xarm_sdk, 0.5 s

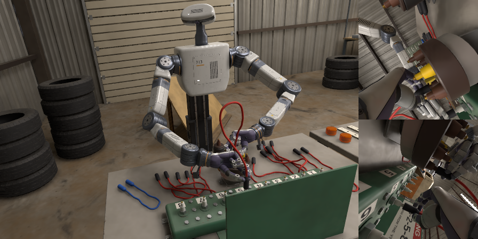R 732 -88 140, 92 34 -21, -34 94 2, 10, tips 15 34 124, 24 61 125, 7 59 125, -10 43 56, -22 42 51. L 602 -62 159, 81 -57 -17, 57 82 -2, 14, tips 15 -33 125, 24 -61 125, 6 -61 126, -10 -43 56, -22 -42 51. Base. Camera 1392 -435 674, -91 18 -37, 23 97 -9
right.set_servo_cartesian([732.1, -88.4, 140.0, 174.2, 77.7, -165.7])
right.set_gripper_position(93)
right.move_thumb(15.0, 34.2, 124.0)
right.move_index(24.3, 60.7, 125.2)
right.move_middle(6.6, 58.6, 125.1)
right.move_ring(-9.8, 42.9, 56.0)
right.move_little(-21.9, 41.9, 50.6)
left.set_servo_cartesian([601.8, -61.8, 159.2, -174.3, 79.9, 150.7])
left.set_gripper_position(121)
left.move_thumb(14.8, -32.6, 124.5)
left.move_index(23.9, -60.9, 125.4)
left.move_middle(5.9, -61.5, 125.7)
left.move_ring(-10.1, -43.0, 56.0)
left.move_little(-21.9, -41.9, 50.7)
base.move(0.0, 0.0, 0.0)

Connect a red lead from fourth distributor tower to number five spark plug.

right.set_servo_cartesian([733.4, -90.2, 131.0, 175.1, 77.2, -164.9])
right.set_gripper_position(0)
right.move_thumb(20.2, 72.3, 104.5)
right.move_index(20.4, 41.2, 117.2)
right.move_middle(4.6, 40.1, 115.6)
right.move_ring(-9.9, 43.1, 56.0)
right.move_little(-21.6, 41.9, 50.5)
left.set_servo_cartesian([603.9, -60.0, 151.1, -174.0, 79.5, 151.3])
left.set_gripper_position(0)
left.move_thumb(20.1, -70.7, 104.8)
left.move_index(20.0, -40.9, 116.4)
left.move_middle(5.1, -42.4, 115.6)
left.move_ring(-10.2, -43.3, 55.9)
left.move_little(-21.5, -41.9, 50.7)
base.move(0.0, -0.1, 0.0)
